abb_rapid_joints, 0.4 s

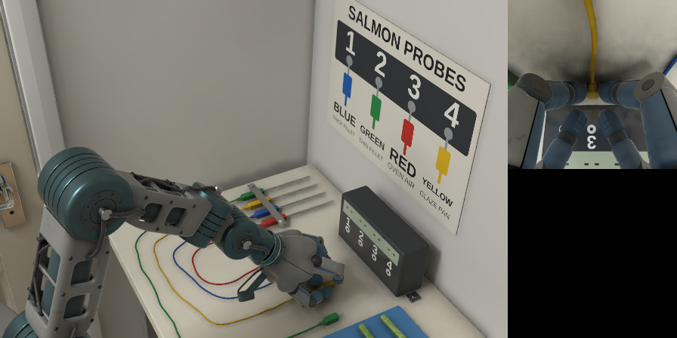R joints 50 -56 13 123 9 0 -36, 666 -126 908, 70 -8 -71, 58 64 50, 23, tips 0 -21 158, 22 0 158, 0 22 158, -22 0 158. Torso joints 514. Camera 69 -826 1826, 43 68 -59, 85 -53 0
MoveAbsJ [49.6,-55.8,12.6,123.4,9.2,-0.2,-35.5], vmax, fine, tool0;
g_MoveTo 23.3;
Set_thumb [0.0,-20.8,157.9];
Set_index [21.9,0.0,157.5];
Set_middle [0.0,21.5,157.6];
Set_ring [-21.5,0.0,157.6];
Set_torso [514.4];

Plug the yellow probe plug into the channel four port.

MoveAbsJ [49.6,-55.8,12.8,123.6,9.2,-0.5,-35.5], vmax, fine, tool0;
g_MoveTo 0.0;
Set_thumb [0.0,-5.8,150.2];
Set_index [-0.3,0.0,145.8];
Set_middle [0.0,0.1,145.9];
Set_ring [-0.1,0.0,145.9];
